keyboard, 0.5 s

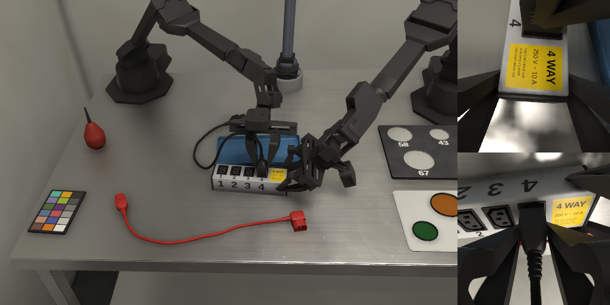R 34 693 739, -7 88 -47, 98 -3 -21, 21. L 80 734 728, -65 76 10, 16 1 99, 50. Camera 762, -4 66 75, 100 6 0

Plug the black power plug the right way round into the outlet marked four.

R> f4 x4 L> x4
